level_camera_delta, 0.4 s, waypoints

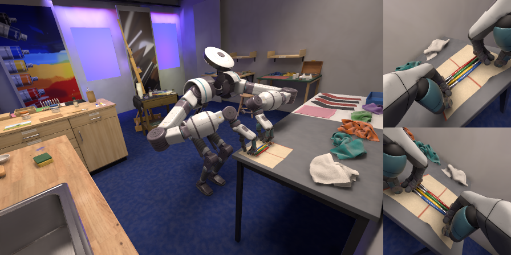R 291 587 918, 1 100 0, 75 0 -66, 8, tips 21 45 153, 29 72 154, 6 73 154. L 428 587 1032, -1 100 2, -54 -2 84, 5, tips 21 -45 153, 30 -70 154, 6 -72 154. Base. Camera 1407, -3 41 91, 100 8 0

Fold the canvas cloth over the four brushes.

R500503499500500500511t500493501i500509501m500502500 L501502499500500500512t500506500i500489502m500496500 B500500500
